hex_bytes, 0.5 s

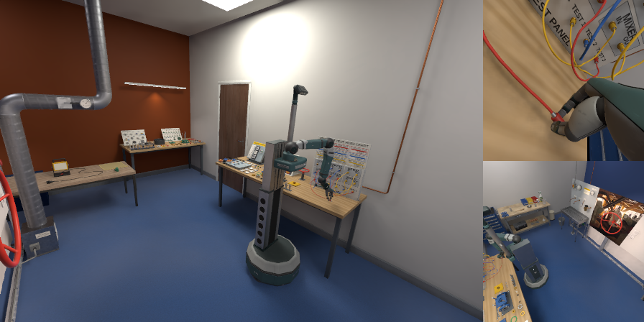R 918 880 1799, 9 97 -23, 90 2 44, 3, tips 15 35 124, 15 61 125, 6 45 62. Base. Camera 1711, 2 28 96, 100 -5 0

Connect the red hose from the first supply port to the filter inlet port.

8337DC78C80B8087E0FFF80D8207FE80D7ED7FE800800800800800800
